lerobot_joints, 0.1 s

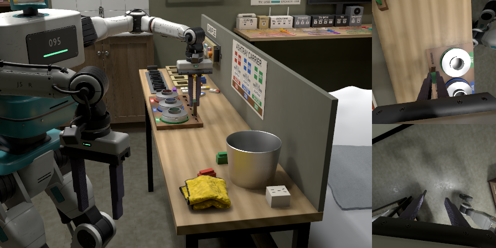R joints 104 47 -108 74 101 -85 -70, 549 -347 128, 0 0 -100, -100 -9 0, 70. L joints 111 90 -116 105 -91 85 -39, 363 491 73, 0 0 -100, -81 -59 0, 13. Torso joints 315. Base. Camera 1042 -943 606, -42 83 -36, 90 45 0
{"right_j1.pos": 103.8, "right_j2.pos": 47.3, "right_j3.pos": -107.7, "right_j4.pos": 74.2, "right_j5.pos": 101.0, "right_j6.pos": -85.4, "right_j7.pos": -69.9, "right_grip.pos": 55, "left_j1.pos": 110.7, "left_j2.pos": 90.1, "left_j3.pos": -115.7, "left_j4.pos": 105.3, "left_j5.pos": -91.3, "left_j6.pos": 85.1, "left_j7.pos": -38.8, "left_grip.pos": 10, "t1.pos": 314.7, "forward.pos": 0.0, "left.pos": 0.0, "turn_left.pos": 0.0}

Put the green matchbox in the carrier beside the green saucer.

{"right_j1.pos": 103.8, "right_j2.pos": 47.3, "right_j3.pos": -107.7, "right_j4.pos": 74.2, "right_j5.pos": 101.0, "right_j6.pos": -85.4, "right_j7.pos": -69.9, "right_grip.pos": 55, "left_j1.pos": 110.4, "left_j2.pos": 90.0, "left_j3.pos": -115.8, "left_j4.pos": 105.3, "left_j5.pos": -91.3, "left_j6.pos": 84.7, "left_j7.pos": -38.8, "left_grip.pos": 8, "t1.pos": 314.7, "forward.pos": 0.0, "left.pos": 0.0, "turn_left.pos": 0.0}
